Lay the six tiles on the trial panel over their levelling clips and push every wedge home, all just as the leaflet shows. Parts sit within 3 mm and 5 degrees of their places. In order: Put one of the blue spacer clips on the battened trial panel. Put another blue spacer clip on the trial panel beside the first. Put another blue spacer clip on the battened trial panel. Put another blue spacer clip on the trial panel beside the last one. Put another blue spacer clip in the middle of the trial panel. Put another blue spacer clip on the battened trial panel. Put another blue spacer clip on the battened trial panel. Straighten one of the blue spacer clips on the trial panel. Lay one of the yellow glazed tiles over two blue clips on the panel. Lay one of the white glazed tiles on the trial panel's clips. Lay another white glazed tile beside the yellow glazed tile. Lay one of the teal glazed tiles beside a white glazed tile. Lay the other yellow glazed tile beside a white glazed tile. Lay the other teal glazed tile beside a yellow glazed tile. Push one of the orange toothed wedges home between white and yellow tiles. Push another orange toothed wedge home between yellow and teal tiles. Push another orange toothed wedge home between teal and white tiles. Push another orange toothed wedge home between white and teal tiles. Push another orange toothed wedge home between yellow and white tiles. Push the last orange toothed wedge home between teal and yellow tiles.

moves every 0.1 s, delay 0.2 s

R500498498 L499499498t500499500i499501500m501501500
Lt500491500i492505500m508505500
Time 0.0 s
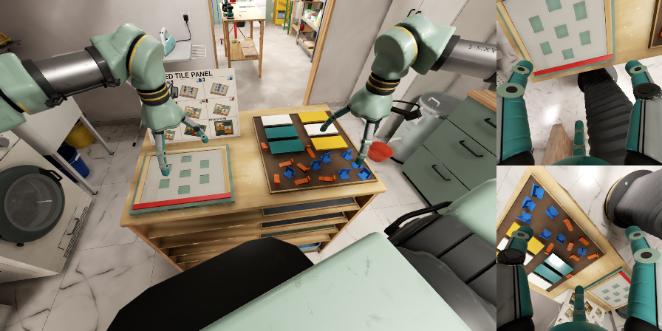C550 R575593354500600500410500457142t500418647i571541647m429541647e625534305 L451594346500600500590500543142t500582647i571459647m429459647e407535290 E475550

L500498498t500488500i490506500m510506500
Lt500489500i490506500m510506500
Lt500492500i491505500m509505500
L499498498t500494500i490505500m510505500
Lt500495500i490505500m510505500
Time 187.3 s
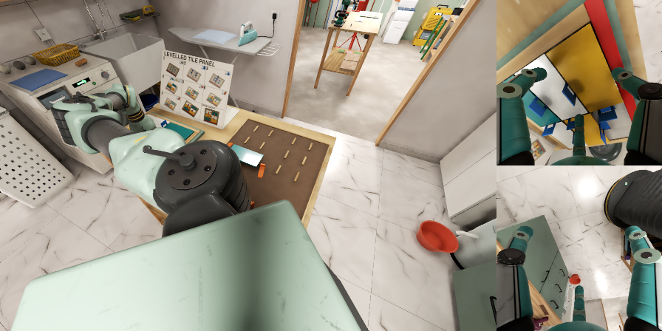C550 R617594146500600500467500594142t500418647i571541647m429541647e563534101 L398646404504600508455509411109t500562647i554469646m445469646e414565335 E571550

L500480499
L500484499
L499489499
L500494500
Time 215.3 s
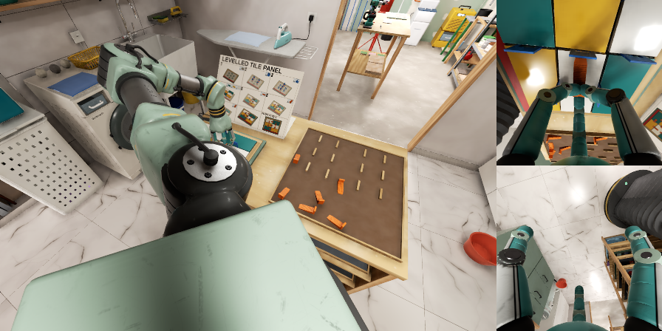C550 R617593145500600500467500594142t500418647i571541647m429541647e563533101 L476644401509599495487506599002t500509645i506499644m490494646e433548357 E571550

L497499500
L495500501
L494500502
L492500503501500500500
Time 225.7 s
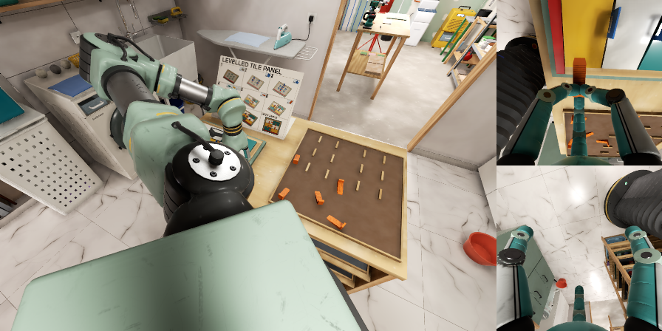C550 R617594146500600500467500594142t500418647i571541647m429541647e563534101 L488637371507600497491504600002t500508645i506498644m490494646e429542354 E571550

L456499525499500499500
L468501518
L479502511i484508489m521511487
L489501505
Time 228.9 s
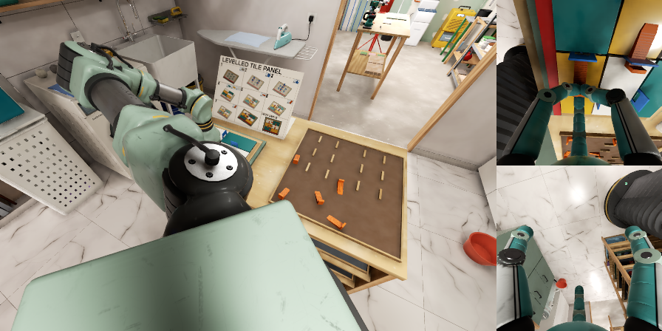C550 R617594145500600500467500594142t500418647i571541647m429541647e563534101 L467646384510599495488506599002t500509645i506499644m490494646e422544347 E571550

L491500504501500501500
L490501504
L489502504501500502500
L489502504501500502500
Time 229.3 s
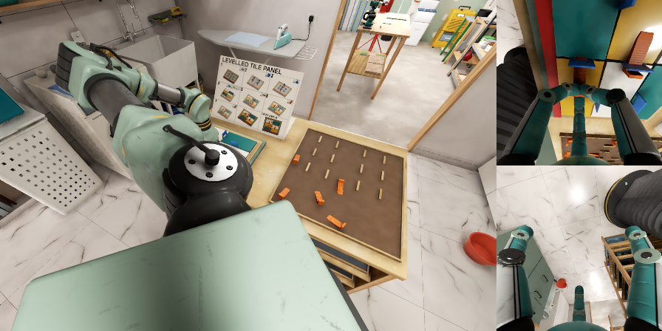C550 R617594146500600500467500594142t500418647i571541647m429541647e563534101 L465646385510599495488506599002t500509645i506499644m490494646e422544347 E571550

L491502504501500502500
L493501503t500490494i487504492m514511490
Lt500497498i495501497m505504497
L498499500501501501500t500501500i501500500m499500500
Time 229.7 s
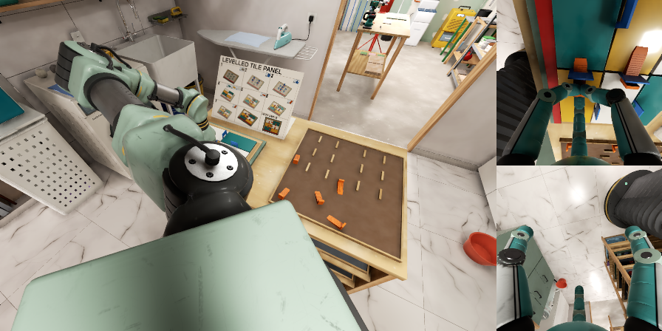C550 R617594146500600500467500594142t500418647i571541647m429541647e563534101 L461647387507600496488505599002t500509645i506499644m490494646e422544347 E571550

L500497499502505504500t500502500i502499500m498499500e502499502
L500495499504508507500t500503500i503498500m498499500
L501495499503507506500t500504500i503497500m497498500
Lt500513500i512491501m490494499
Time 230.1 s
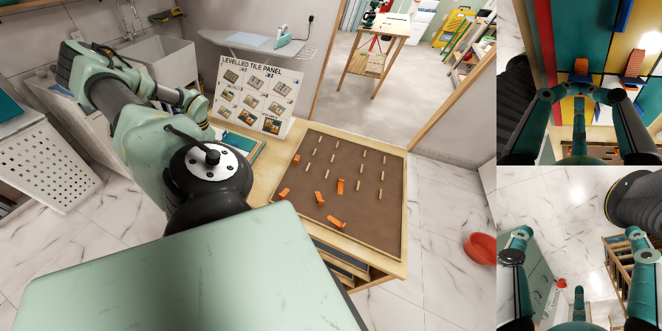C550 R617594146500600500467500594142t500418647i571541647m429541647e563534101 L460647388504600498491503600007t500511645i508499645m487493647e422544347 E571550

Lt500520501i519487502m484491500
Li517488502
Lt500511501m491495500
hold
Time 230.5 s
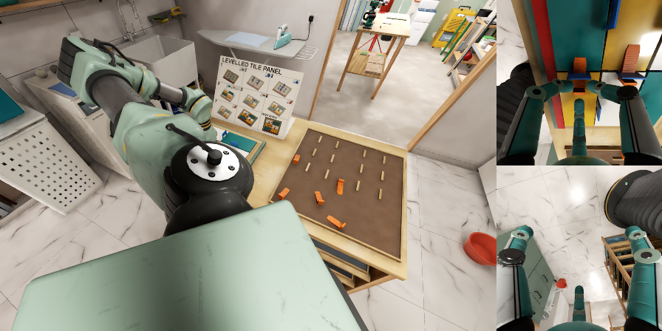C550 R617594145500600500467500594142t500418647i571541647m429541647e563534101 L461646388500600500495500600035t500526646i521489646m477487646e423542348 E571550

L499499500m499499500
L498500500i501499500
L493501503
L487503507
L483504509
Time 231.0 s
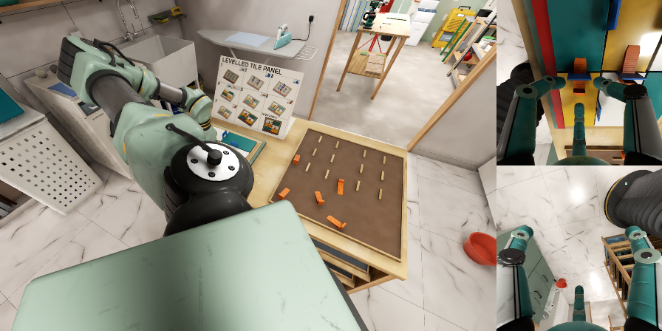C550 R617594146500600500467500594142t500418647i571541647m429541647e563534101 L460646388500600500495500600050t500533647i528484647m471483647e423542348 E571550

L483504509
L486502506
L490500504
L493499502
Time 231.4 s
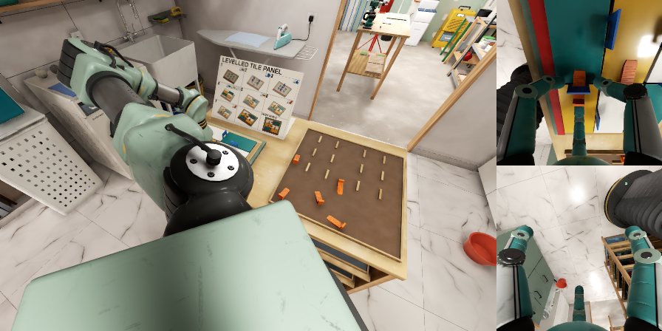C550 R617594145500600500467500594142t500418647i571541647m429541647e563534101 L455648391500600499495501600051t500533647i529483647m471483647e423543348 E571550

hold
hold
hold
hold
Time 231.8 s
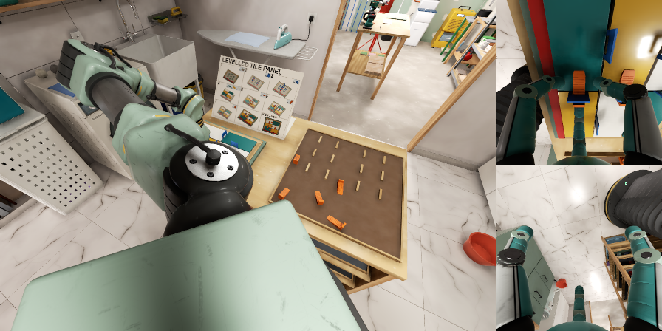C550 R617594146500600500467500594142t500418647i571541647m429541647e563534101 L453648392500600500495500600051t500533647i529483647m471483647e423544348 E571550

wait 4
L500495499
L501491499
L501488498
L504487497
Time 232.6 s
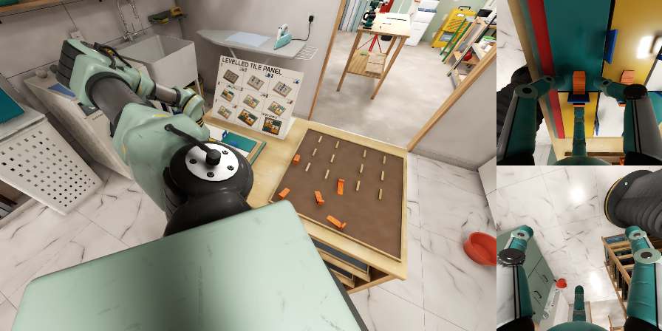C550 R617594146500600500467500594142t500418647i571541647m429541647e563534101 L453648392500600500495500600051t500533647i529483647m471483647e423543348 E571550

L512484491500501500500
L524482485500502500500t500496500i496502500m504502500
L538486476500503500500t500488500i489506500m511506500e503494502
L550492469500504500500t500488500
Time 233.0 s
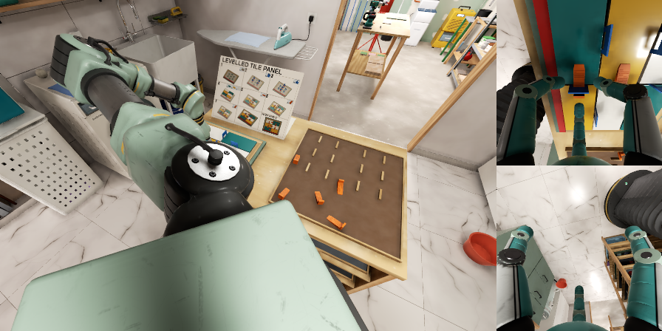C550 R617594145500600500467500594142t500418647i571541647m429541647e563534101 L455643391500600500496500600051t500533647i529483647m471483647e422541347 E571550

L560497464500505499500t500498499i498501499m502501499
L564498461500506500500t500495498i493504497m507504497
L565499460500506500500t500499500i498501500m502501500
L566499460500506500500t500494499i494504498m506504498e534516529
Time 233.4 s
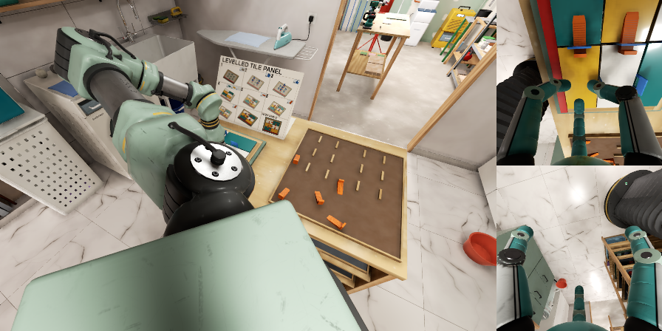C550 R617594146500600500467500594142t500418647i571541647m429541647e563534101 L472640381500600500501500600030t500523647i520488647m480488647e425539350 E571550

L565499460500505499500t500493498i492505497m508505497e540520530
L565499459500505499500t500499501i500500501m501501501e546524531
L565498459499505499500t500500501i500500501m500500501
L566499460499506500500t500502502i504498503m496498503
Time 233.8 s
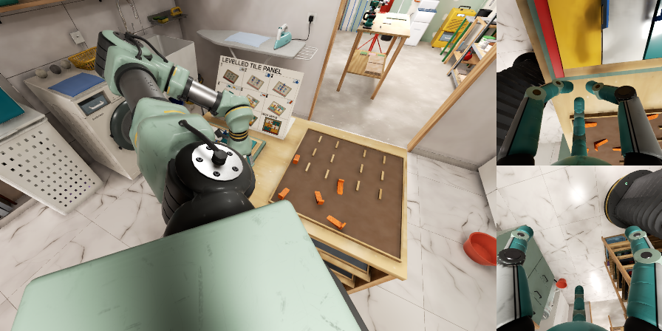C550 R617594145500600500467500594142t500418647i571541647m429541647e563534101 L496640367499600500508500600020t500519645i515491644m485491644e437544360 E571550

L566499460500506500500
L566499460500506500500
L565499460500505499500
L565499460500505499500e584522508
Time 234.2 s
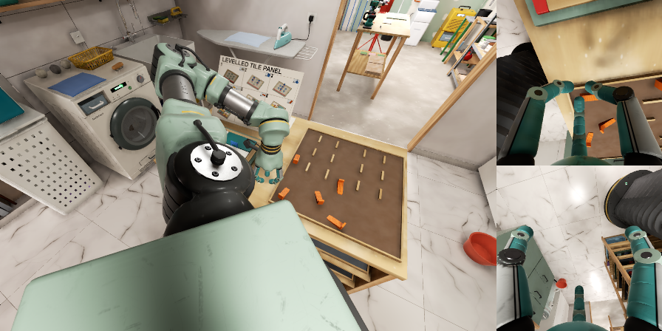C550 R617594145500600500467500594142t500418647i571541647m429541647e563534101 L517639354500600500514500599021t500519646i516491646m484491646e459553371 E571550

L565499460500505500500
L565498460500506500500
L565499460500506500500
L563500461500506499500
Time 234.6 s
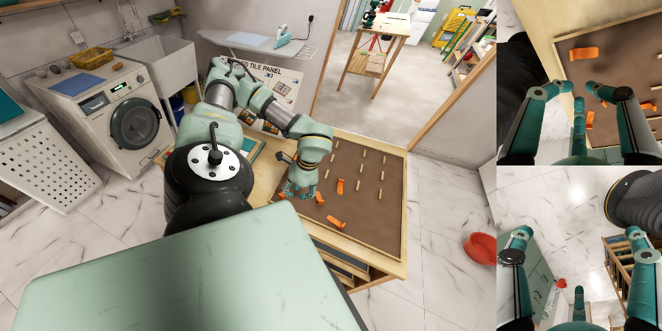C550 R616594145500600500467500594142t500418647i571541647m429541647e562534101 L545640338500600500521500598023t500519647i517491647m483491647e488562375 E571550

L557505465500505499500
L548509470500504499500
L534511479
L521510486500502499500
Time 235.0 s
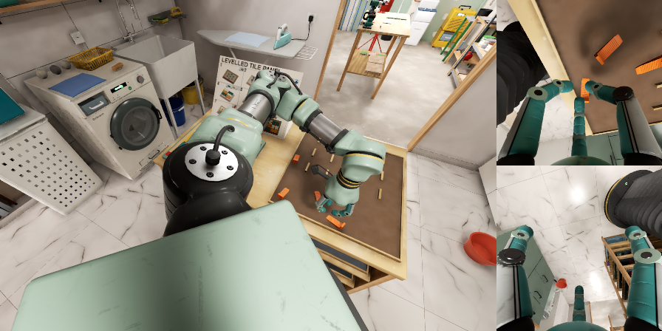C550 R616594145500600500467500594142t500418647i571541647m429541647e562534101 L568640324500600500529500596023t500519647i517491647m483491647e516567369 E571550

L509507494
hold
hold
hold
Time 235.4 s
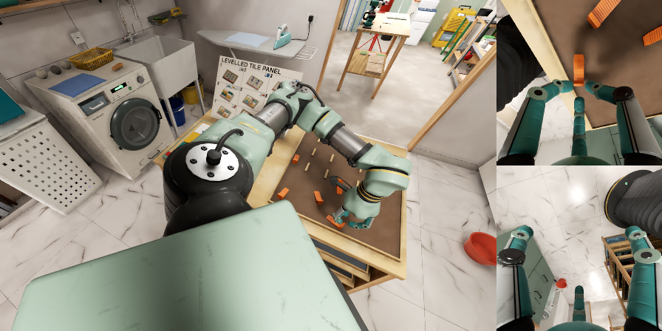C550 R616594146500600500467500594142t500418647i571541647m429541647e561534101 L578644317500600500531500595023t500519647i517491647m483491647e527571364 E571550

hold
hold
hold
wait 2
L498498501
